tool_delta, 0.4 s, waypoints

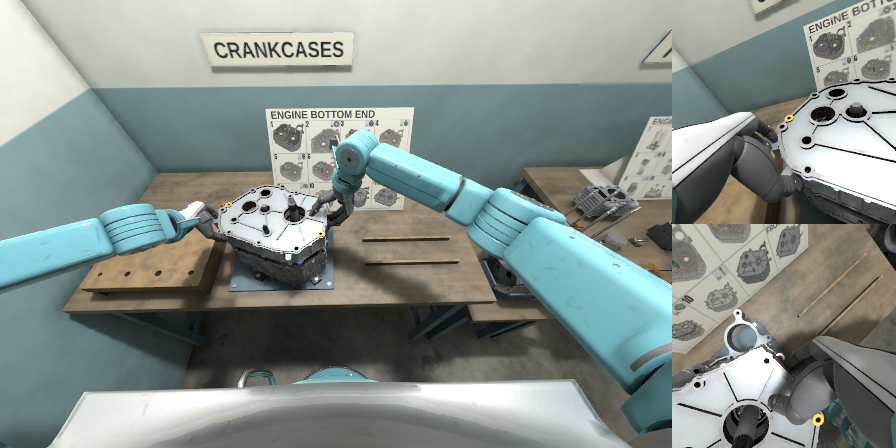R -47 461 379, -78 62 -7, 62 78 6, 24, tips 14 27 122, 22 68 124, 5 65 125. L -294 469 340, 30 94 14, 44 0 -90, 31, tips 15 -19 124, 14 -84 124, 7 -45 63. Base. Camera 653, 0 79 61, 100 0 0

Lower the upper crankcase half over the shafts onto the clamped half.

R498505502494499498485t504545476i498472489m500479487 L499500500501500500485t506450477i510561473m500500500 B500500500
